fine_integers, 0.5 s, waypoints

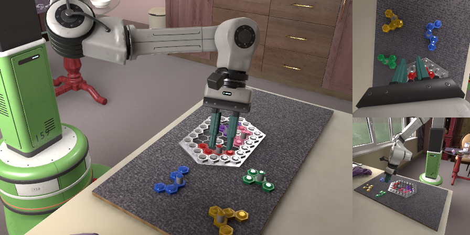R 814 -137 83, 9 -39 -92, -97 -24 0, 26. Base. Camera 1069 -721 524, -46 72 -52, 84 54 0
81426,-13730,8288,22428,-17633,4628,2585,0,0,0

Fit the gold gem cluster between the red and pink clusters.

88862,-27907,6852,23355,-16253,5160,2585,-5,1,1
